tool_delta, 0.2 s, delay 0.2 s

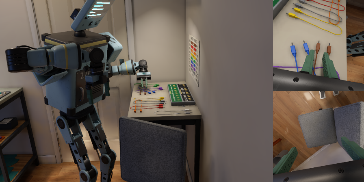R -202 391 1097, 0 100 0, 53 0 85, 110. L 28 585 1846, 0 67 -74, -100 1 1, 22. Base. Camera 637, -2 32 95, 100 6 0

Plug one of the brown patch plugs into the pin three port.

R500500500 L505501513500500500500 B500500500
